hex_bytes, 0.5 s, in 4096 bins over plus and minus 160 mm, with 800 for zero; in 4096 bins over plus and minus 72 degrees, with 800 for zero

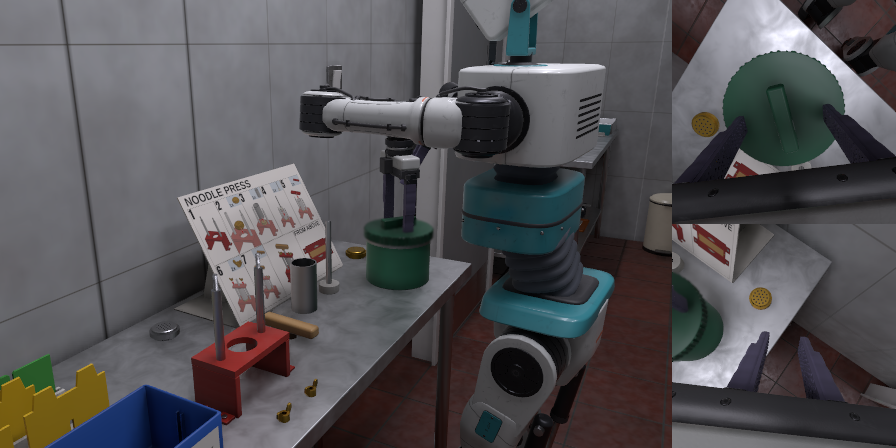R 189 358 1609, -47 88 3, 5 0 100, 40. L 149 412 1384, 0 100 0, 32 0 -95, 104. Base. Camera 564, 0 29 96, 100 1 0

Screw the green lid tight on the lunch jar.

800800800800800800AFF8038037FF8087FE1D12F9800800800
